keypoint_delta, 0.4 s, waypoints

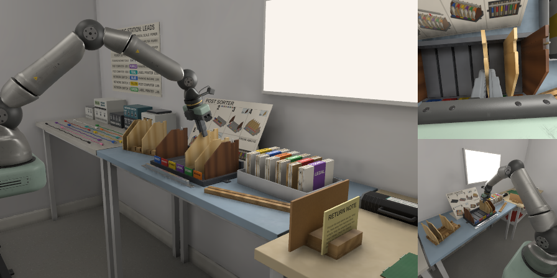R -22 273 1381, 26 94 22, 64 0 -77, 5. Base. Camera 1238, 0 21 98, 100 0 0

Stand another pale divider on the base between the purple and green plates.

R502501503503500495496500503 B500500500
